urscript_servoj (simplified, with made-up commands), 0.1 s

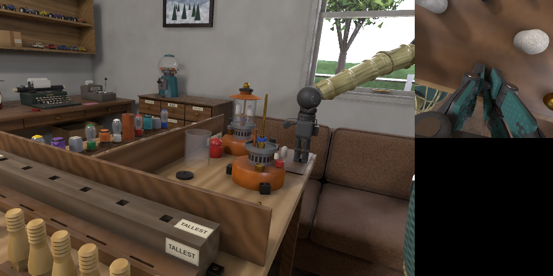R joints 137 57 34 127 -78 -66 39, 571 -303 21, -1 -1 -100, 30 -96 0, 11. Torso joints 507. Camera 170 702 358, 64 -72 -27, -73 -68 5
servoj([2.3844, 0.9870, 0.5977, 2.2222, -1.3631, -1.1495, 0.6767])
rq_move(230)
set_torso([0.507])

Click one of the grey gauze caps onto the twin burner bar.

rq_move(255)
